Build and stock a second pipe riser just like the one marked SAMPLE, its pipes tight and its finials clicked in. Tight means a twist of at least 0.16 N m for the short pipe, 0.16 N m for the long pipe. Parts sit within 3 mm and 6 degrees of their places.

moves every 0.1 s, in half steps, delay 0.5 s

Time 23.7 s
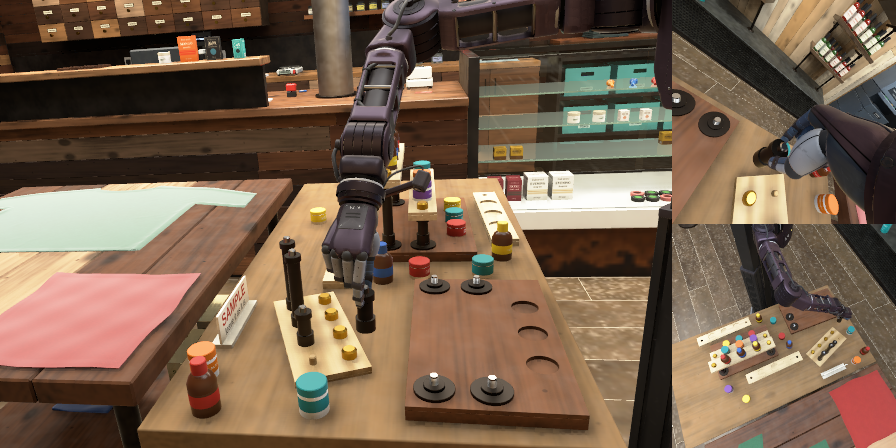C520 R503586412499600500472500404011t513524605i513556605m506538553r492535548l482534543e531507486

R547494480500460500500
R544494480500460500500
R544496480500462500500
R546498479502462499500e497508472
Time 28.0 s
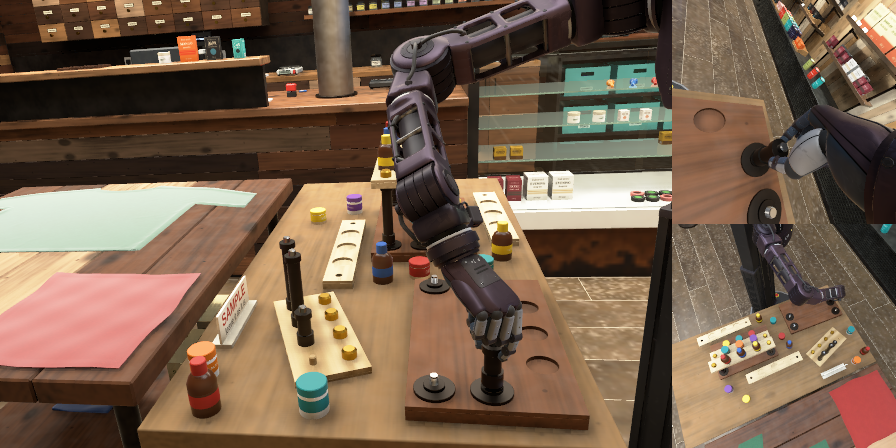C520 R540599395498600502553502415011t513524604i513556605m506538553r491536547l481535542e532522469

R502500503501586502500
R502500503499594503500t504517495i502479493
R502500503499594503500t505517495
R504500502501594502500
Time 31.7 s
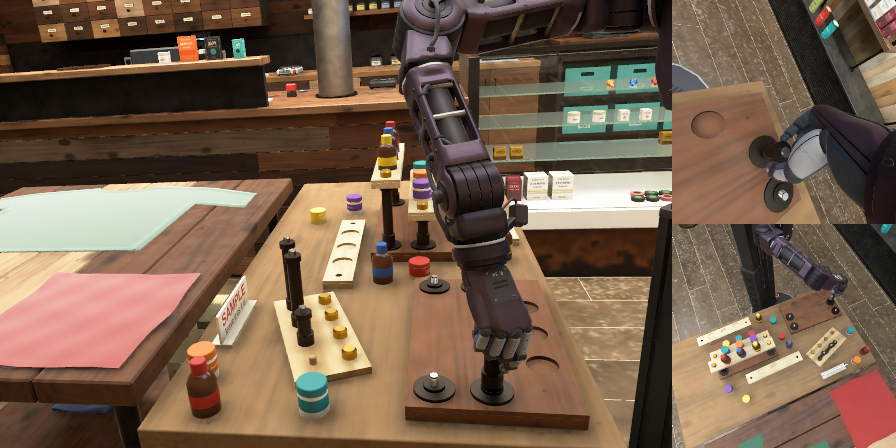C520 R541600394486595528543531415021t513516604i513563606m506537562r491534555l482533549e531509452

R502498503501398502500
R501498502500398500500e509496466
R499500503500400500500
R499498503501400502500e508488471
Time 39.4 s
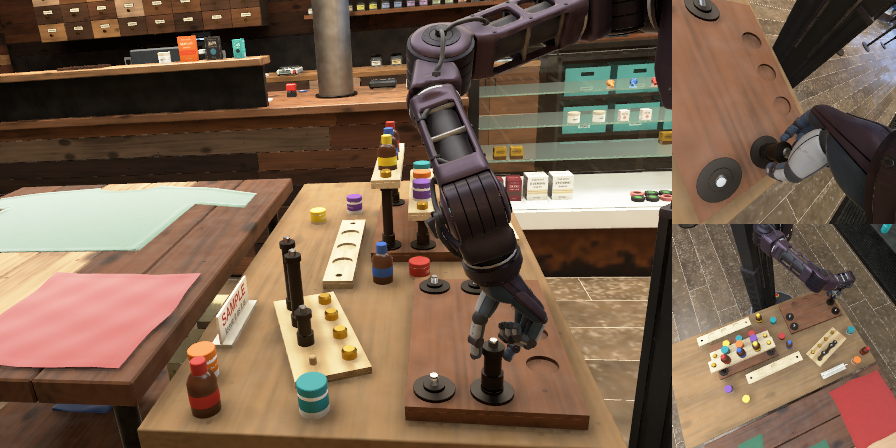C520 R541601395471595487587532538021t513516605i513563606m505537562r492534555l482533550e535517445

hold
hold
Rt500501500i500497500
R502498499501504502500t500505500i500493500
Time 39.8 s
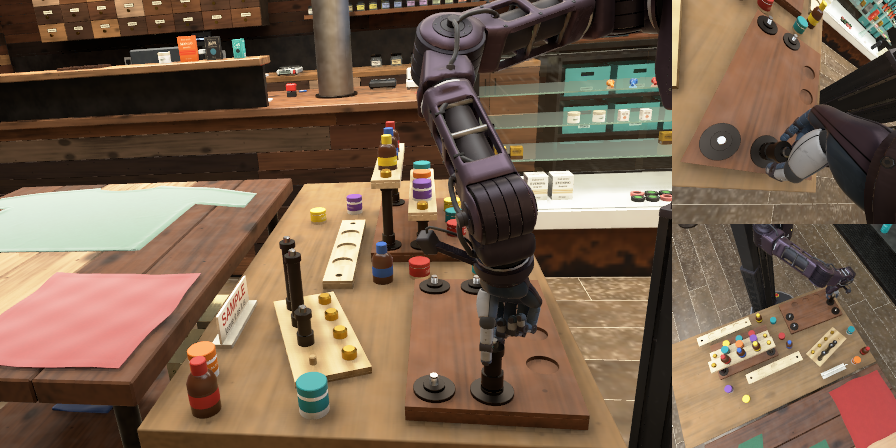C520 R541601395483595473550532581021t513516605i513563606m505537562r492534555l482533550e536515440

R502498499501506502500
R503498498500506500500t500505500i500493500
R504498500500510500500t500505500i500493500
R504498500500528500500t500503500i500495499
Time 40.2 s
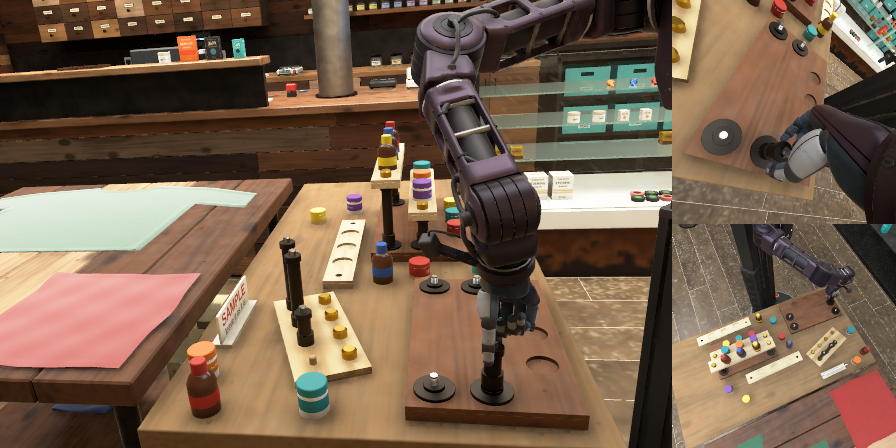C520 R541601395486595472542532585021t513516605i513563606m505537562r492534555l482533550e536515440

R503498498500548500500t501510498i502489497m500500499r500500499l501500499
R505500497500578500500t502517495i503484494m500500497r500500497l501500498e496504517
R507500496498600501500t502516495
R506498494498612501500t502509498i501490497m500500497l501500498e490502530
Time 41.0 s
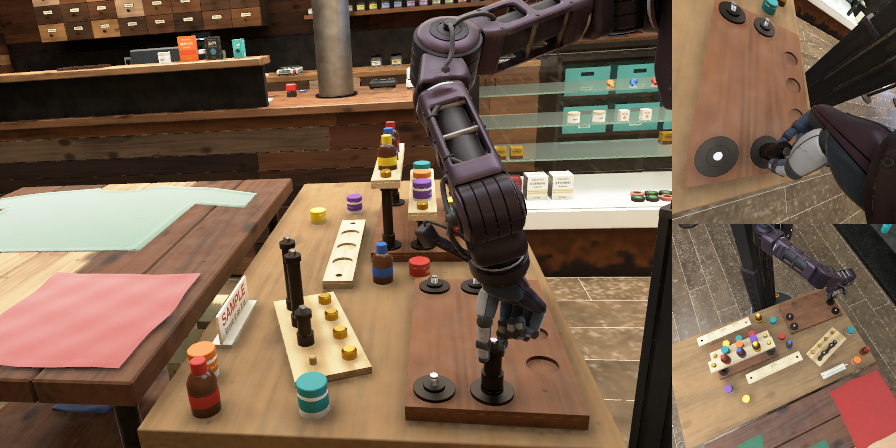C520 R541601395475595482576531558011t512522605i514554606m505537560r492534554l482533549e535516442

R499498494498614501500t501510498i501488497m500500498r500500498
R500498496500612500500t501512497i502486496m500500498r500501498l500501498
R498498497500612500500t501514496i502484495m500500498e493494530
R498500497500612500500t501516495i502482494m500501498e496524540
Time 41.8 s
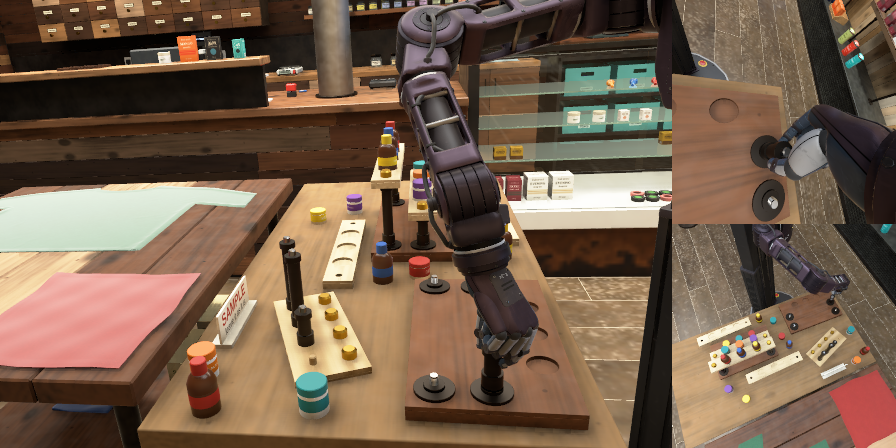C520 R541601395480595525560532426012t513522604i513555606m505537555r492533549l482533545e531512452

R497500502501616502500
R498498504501616502500t501515496i502484495e509528492
R499498506501616502500t501517495i503483494e507512477
R500498507500614500500e502486458
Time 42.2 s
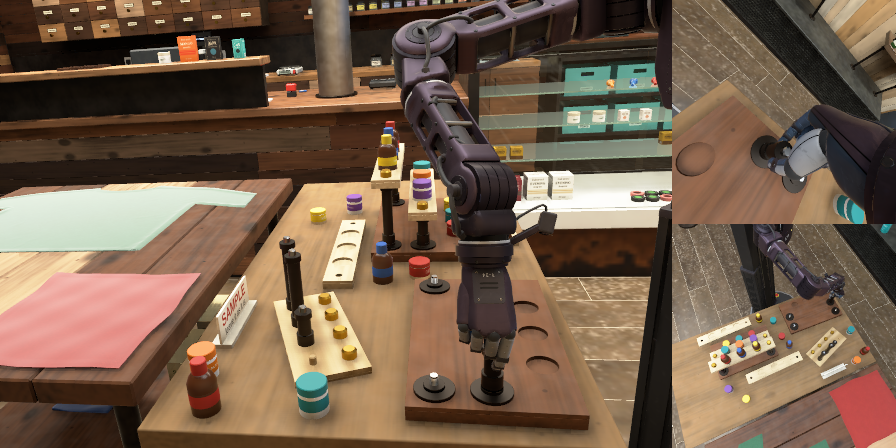C520 R541601394504595531489532406012t513522604i513555606m505538553r492535548l482534543e531516459

R501498506500614500500t500511497i502488496e500462443
R503498505500616500500t500509498i501489497e503452432
R504498507501614502500t500507498i501492498r500501500e507452432
R504498507501596502500l500500501e508472453
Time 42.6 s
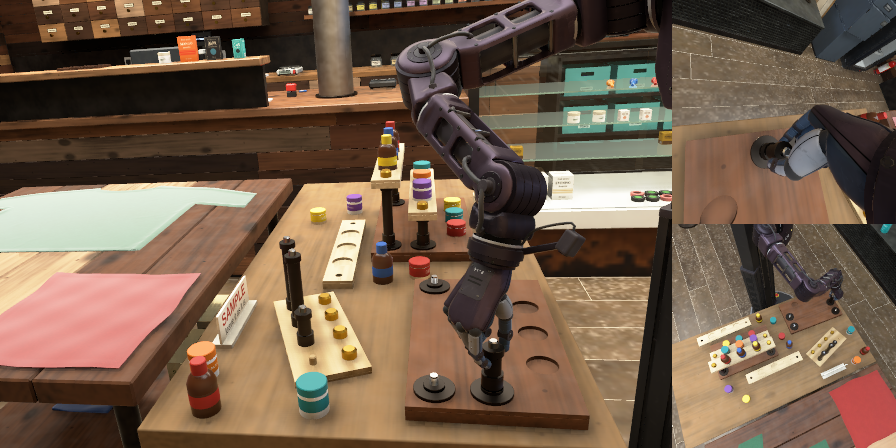C520 R541601394526595518422531445012t513522604i513554605m505538553r491536547l482535542e533523460

R505498504502572499500e508490471
R504498502502540499500
R503498501500514500500
Rt500510498i500491498
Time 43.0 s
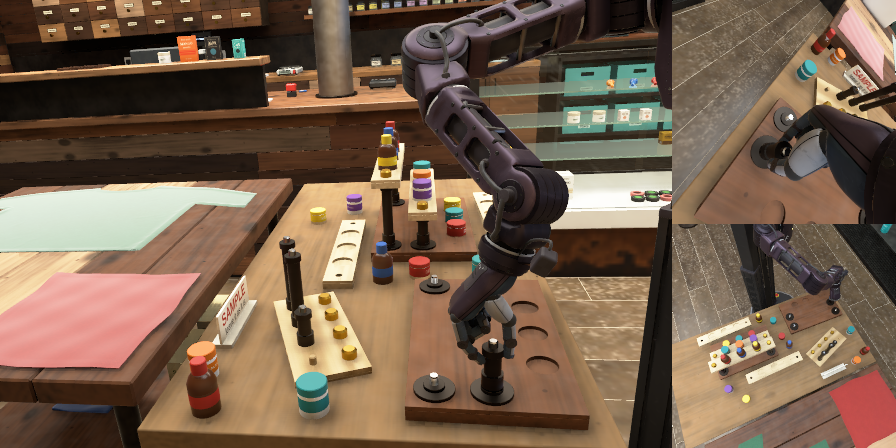C520 R540601395530595490409531529012t513521604i513555605m505538553r491536547l482535542e533518450

Rt501512497i501489497
Rt501514497i501487496
R504498500500498500500t500508498i501493498
R504498500500492500500t500501500i500499500
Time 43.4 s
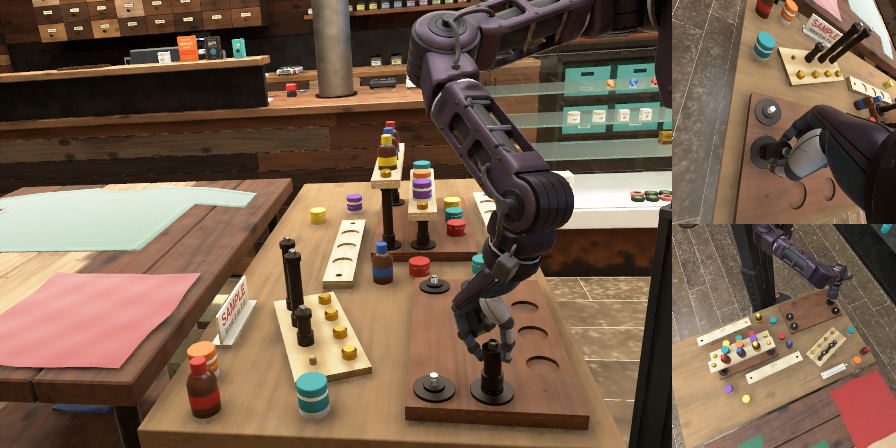C520 R540601395522595479430531565013t513521604i513554605m505538553r491536547l481535543e535514443

R504498500500476500500t500498500i501502500
R502498499499454498500t500495500i501504500e497488502
R501498497499430498500t499494500i500507500m500499502r500500501l500500501
R501498494500406500500t499495500i499507500m500499505r500498503l500499503
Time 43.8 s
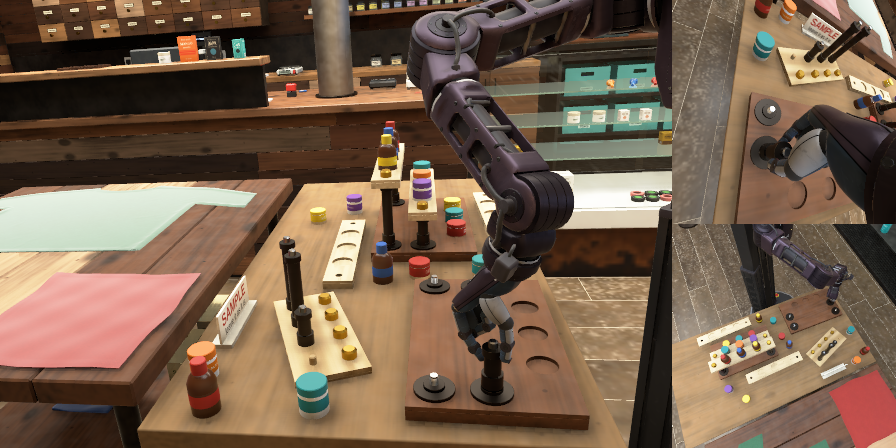C520 R540601395522595479430531565012t513521604i513554605m505538553r491536547l481535543e535514443

R501498494500392500500t499499500i499504500r500498506l501498504e490490525
R504498495500386500500m500500505r500499503e489508540
R504498495500386500500m500500505l500500501
R505500497500388500500t500501500r500500502l500500501e492504536
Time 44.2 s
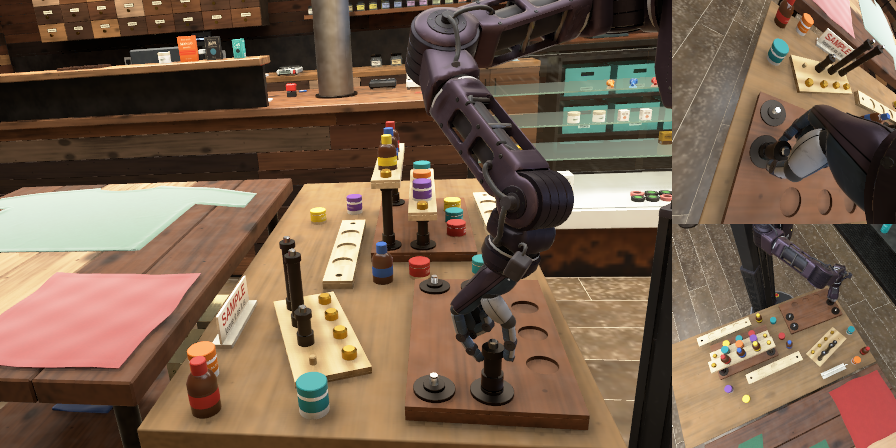C520 R540601395526595483421531552016t514519604i513557606m505538553r491536547l481535543e534513443

R507500496500388500500m500500503r500500502l500500501e492504533
R507500496500386500500e494498525
R505498497500386500500r500500502l500500501e496494517
R506498499500386500500l500500501
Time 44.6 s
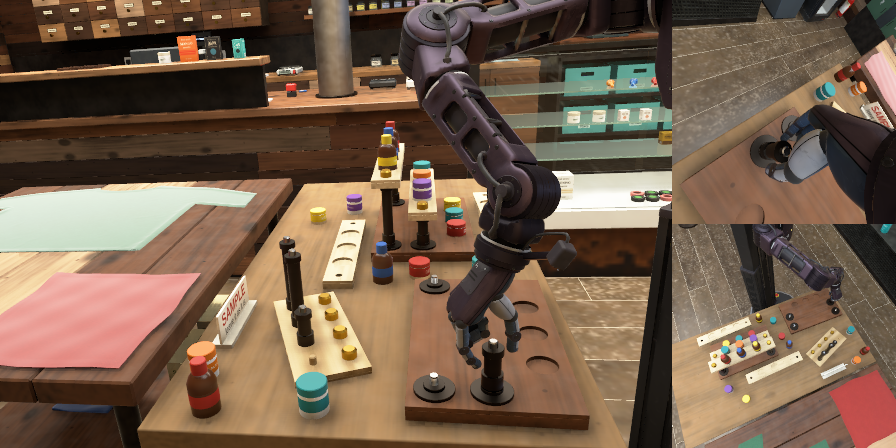C520 R541601395530595508408531477022t513515604i513563606m505537558r491535552l482533547e532511448

R507498500500388500500
R506498499500394500500r500499501l501500501
R506500499500400500500e502520503
R506500501500394500500
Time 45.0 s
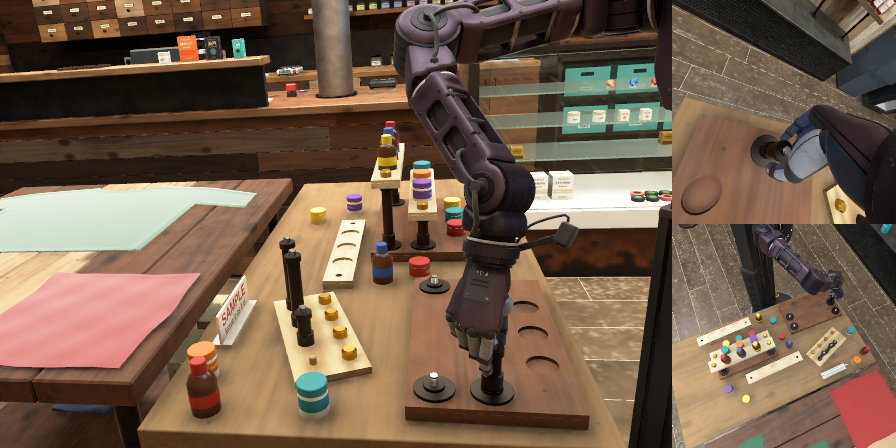C520 R541601395515595528454532417021t513516604i513563606m505537562r491535554l482533548e531512454

R506500506500388500500l500499501
R505498504500384500500
R507498503500386500500e509518476
R505500504500386500500
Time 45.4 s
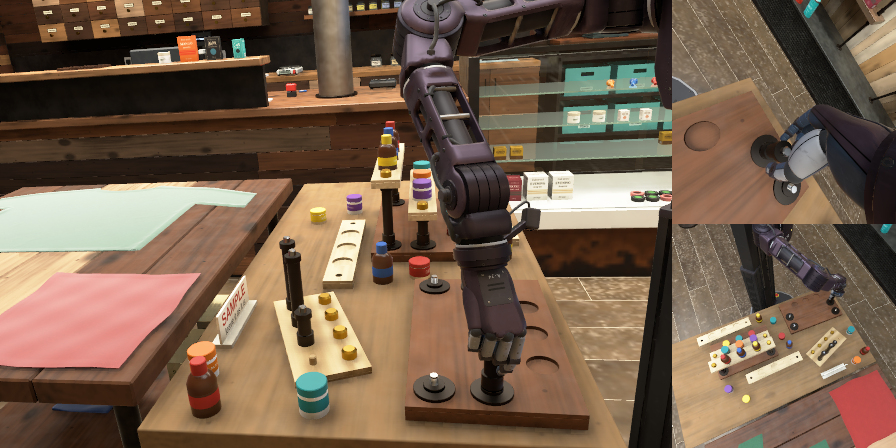C520 R541601394491595531525532409021t513516604i513563606m505537562r491534555l482533549e531508452

R503500505501386502500
R500500504501386502500e511502465
R500498504500384500500e510490463
R499498503502386499500
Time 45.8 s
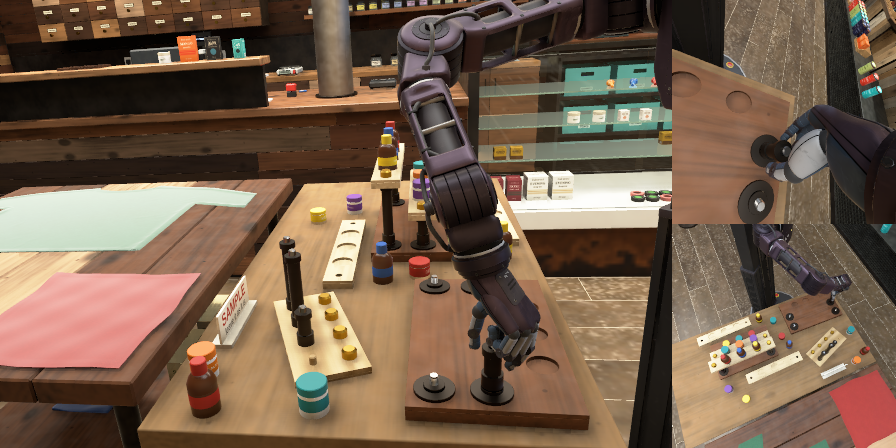C520 R541601395472595515583532454021t513516604i513563606m505537562r491534556l482533550e532515452

R499500503501392502500e509488469
R498500501501412502500
R498498501501438502500
R501498502500468500500
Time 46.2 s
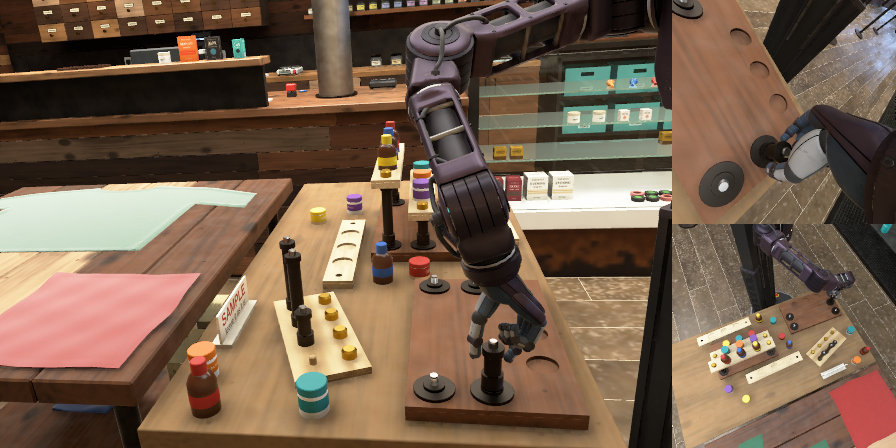C520 R541601395469595493593532520021t513516604i513563606m505537562r491534556l482532550e534517446

hold
hold
Rt500501500i500498500
Rt500505500i500494500
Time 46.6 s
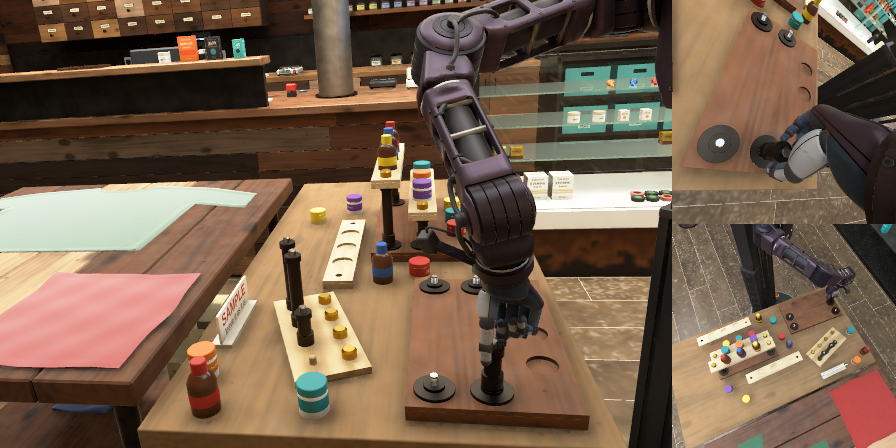C520 R541601395483595473550532581021t513516604i513563606m505537562r491534556l482532550e536515440

R503500498501504502500
R503500498501506502500t500505500i500494500
R503498498500512500500t500499500i500494500
R503498498500528500500t500499500i500494500
R503500498500548500500t500504499i500495499
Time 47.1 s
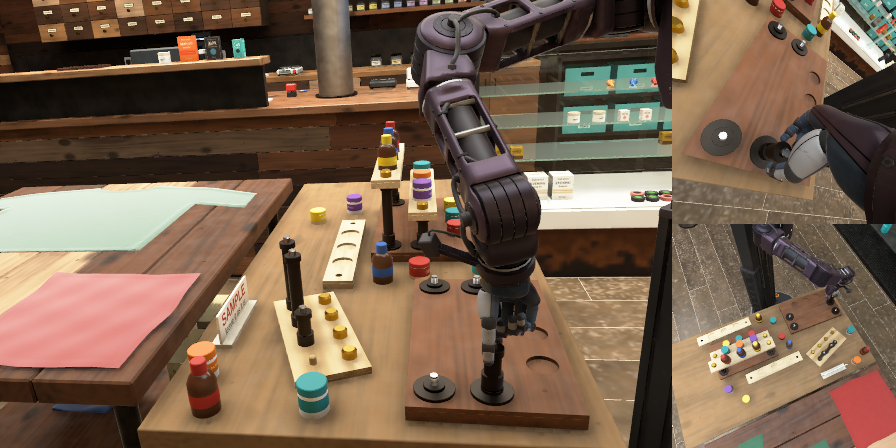C520 R541601395486595472542532585020t513516604i513562606m505537562r491534556l482532550e536515440

R505500497500576500500t501512497i502489496m500500498r500500498l501501498e496504512
R506500494498600501500t502518495i503483493m500500497
R506498494498612501500t501516496i502485494r500500497
R506498494498614501500t501509498i501490497m500500497l500500498e489498528
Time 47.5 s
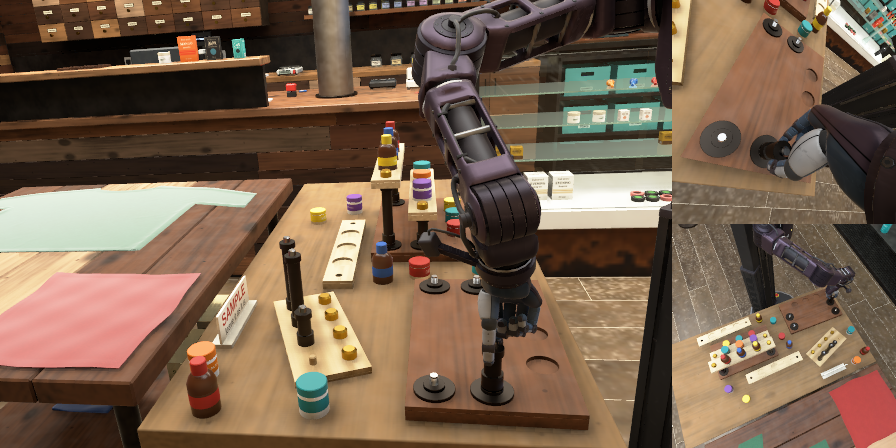C520 R541601395483595473548531582014t513519605i513556606m505537562r491534556l482532550e536515440

R503498493500614500500t501507499i500493498m500500497r500500498e490492525
R502498492500614500500t501508498i501492498r500500498l500500498
R500498493498616501500t501510498i501489497m500500497r500500498l501500498
R499498494498614501500t501508498i501491498r500500498e490476525
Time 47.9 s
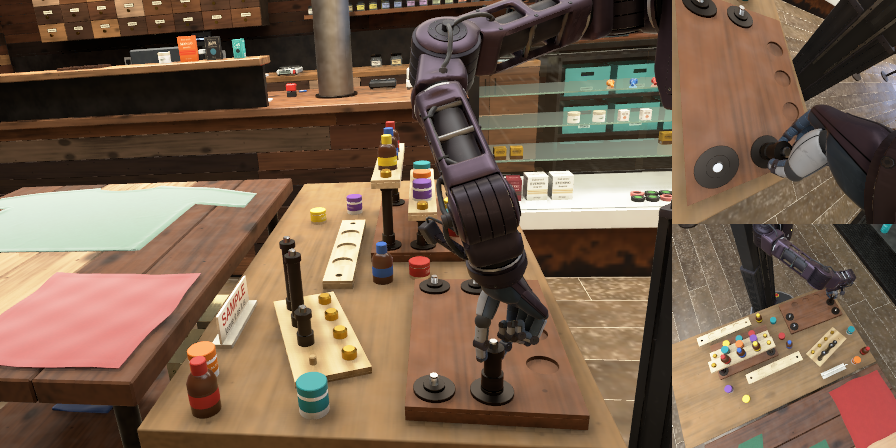C520 R541601395472595484581532550012t512521604i513555605m505537561r492534554l482533549e535516443

R499498494498614501500t501510498i501489497m500500498r500500498l500501498
R498498497500612500500t501513497i502486496m500500498r500500498l500500498e493490523
R498498497499612498500t501515496i502485495r500501498e495524545
R496500498498614501500t501516495i502483494m500501498l500501499
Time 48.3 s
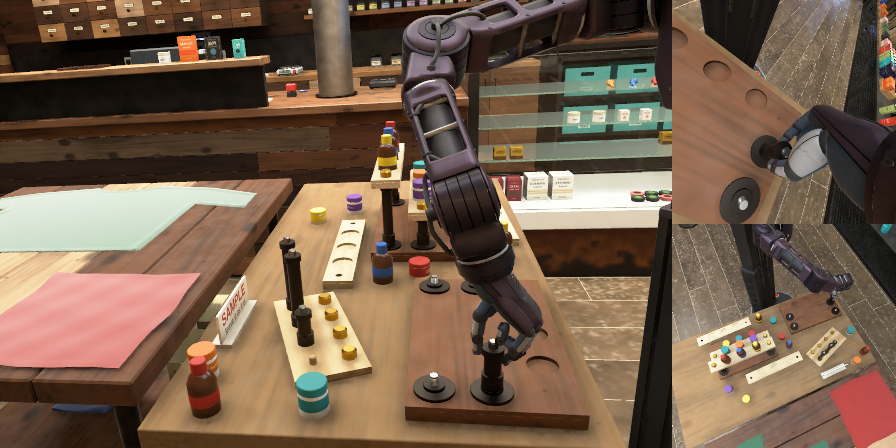C520 R541601395470595513588532465012t513521604i513555605m505537557r492533552l482533547e533515449

R494498499499614503500t502517495i503483494r500501499l500501499
R496498500501616502500r500501499
R496498500500616500500l500501499
R497500502498616501500
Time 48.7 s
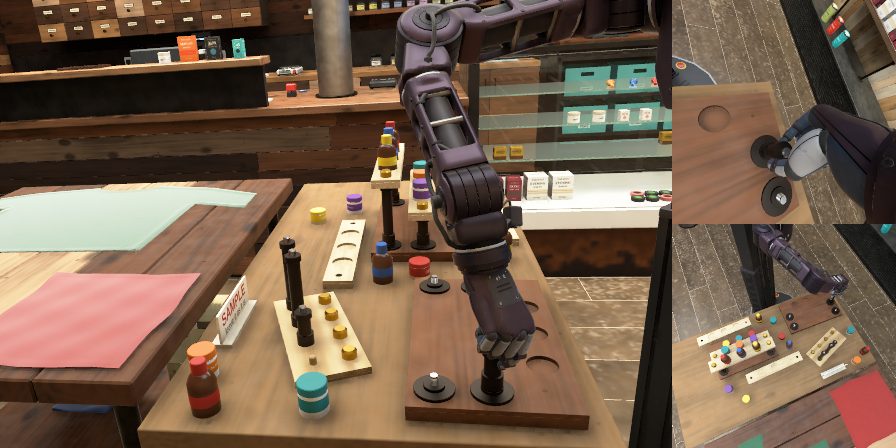C520 R541601395488595530536532412012t513521604i513555605m506537554r492533549l482534544e531512453

R498500504499616503500t501514496i501485495r500501499e508526490
R499498503501616502500t501512497i500487496e508516479
R500498504500616500500t501510498i500489497e505496462
R501500506500616500500t501509498i501491497e502470447
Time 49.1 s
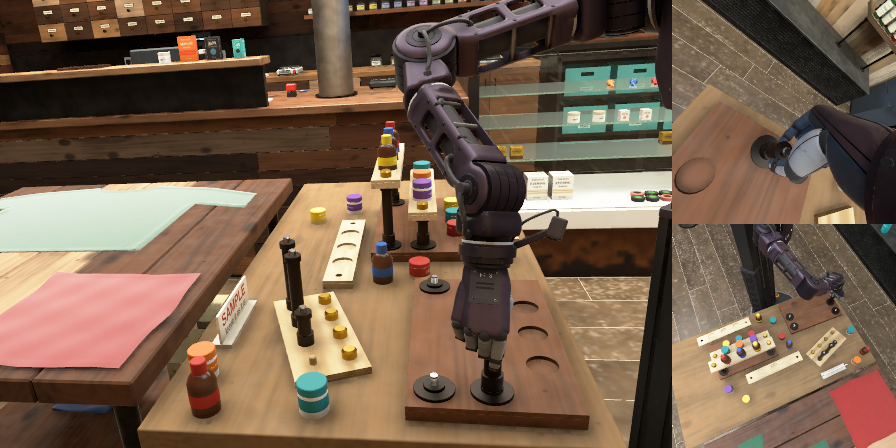C520 R541601394513595529460532414012t513522604i514554605m506538553r492535548l482535543e531518459

R501500506500616500500t501507499i501492498e502452435
R504498507500614500500e507452435
R505498504500596500500i501493498e508464448
R505498504500570500500l500500501
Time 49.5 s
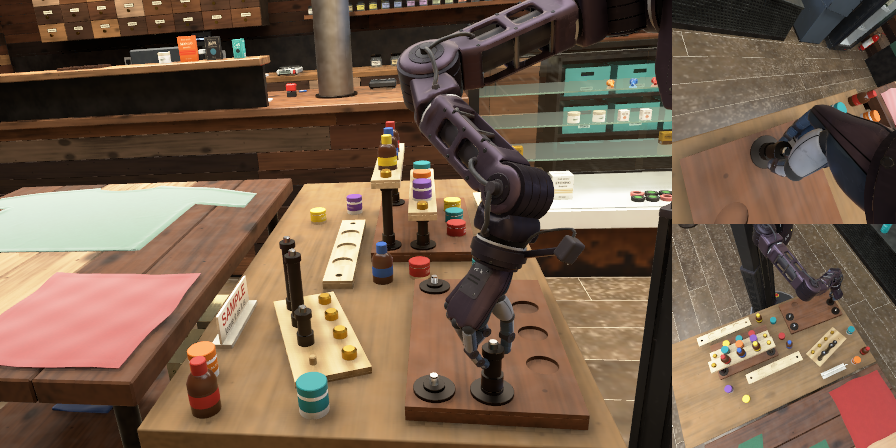C520 R541601394530595510410531471012t513522604i513555605m506538553r492536547l482535543e533524458

R504498502502540499500
hold
Rt500510498i501491498
Rt500508498i501493499
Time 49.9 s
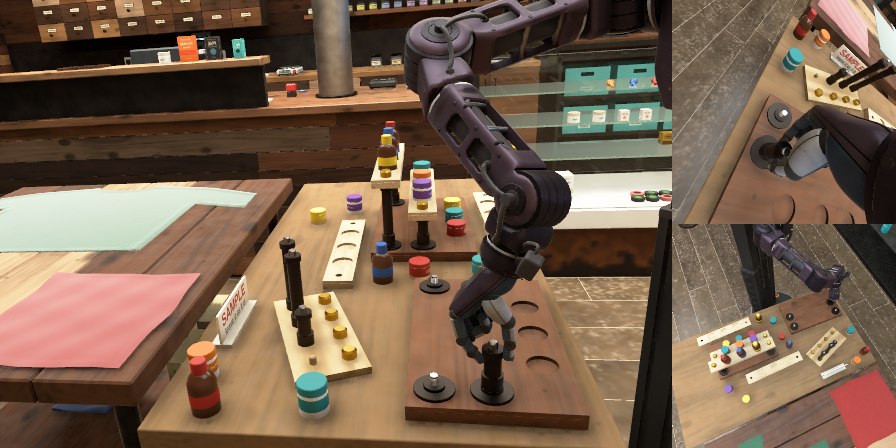C520 R540601395527595484417531545013t513521605i513555605m506538553r492536547l482535543e534516447

Rt500509498i501492498
R504498500500498500500t500505499i500495499
R504498500500492500500t500501500i500499500
R503498498500478500500t500498500i500502500
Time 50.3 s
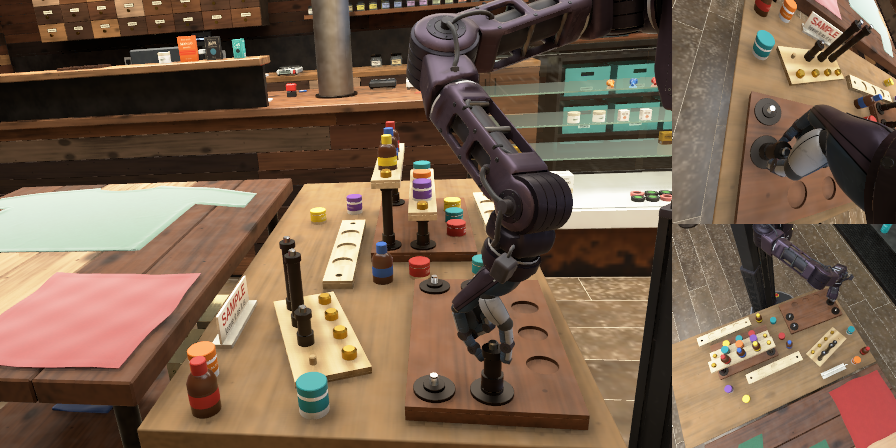C520 R540601395523595479431531565013t513521605i513554605m506538553r492536547l481535543e535515443

R502498499500454500500t500496500i500504500
R501500497500430500500t499494500i500506500m500499502r500500501l500500501e496484505
R501500494500408500500t499496500i500506500m500499505r500499503l500498502
R501498494500394500500t499498500i500503500l501498505
R502498496500390500500m500500505r500499505l500499503e489500535
R504498495500390500500t500501500m500500505e489506540
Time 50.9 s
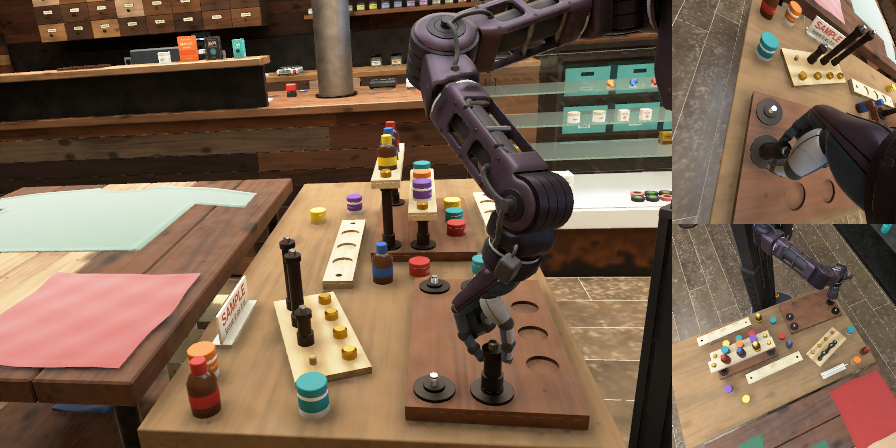C520 R540601395524595481426531560014t514520605i513556606m506538553r492536547l481535543e535515443

R504500495500390500500l500500501e491508539
R504498495500390500500m500500503r500500502
R507500496500388500500r500499503l501499503e494498525
R508498497500388500500r500500502l500500501e496502524
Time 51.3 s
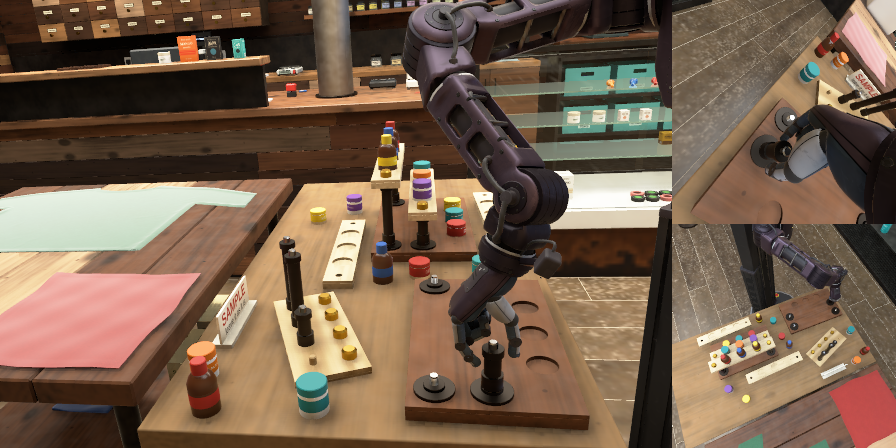C520 R541601395531595496406531515021t513515605i513562606m506537556r492535549l481534545e533511446

R507500500500390500500l500500501e497498511
R506498499499390498500l500500501
R506498499500394500500
R504498500500396500500e502510496
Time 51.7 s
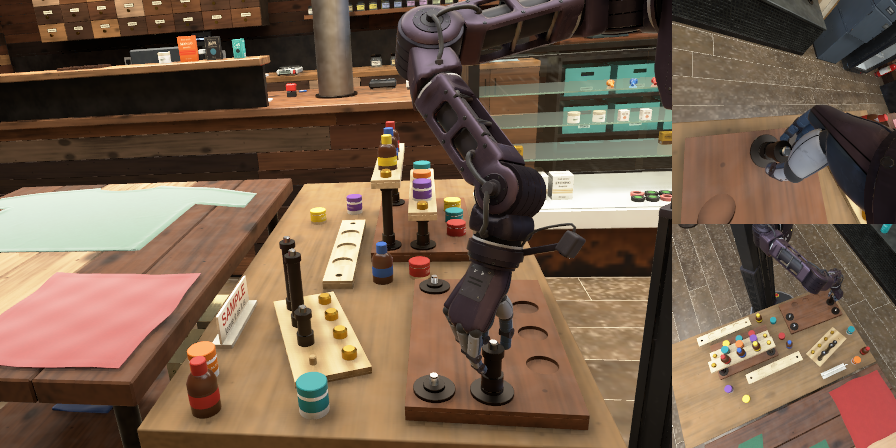C520 R541601395523595522430532436021t513516605i513562606m506537561r492534553l482534548e531512452

R506500501500394500500
R508500505500390500500
R508500505500388500500
R507500503500386500500
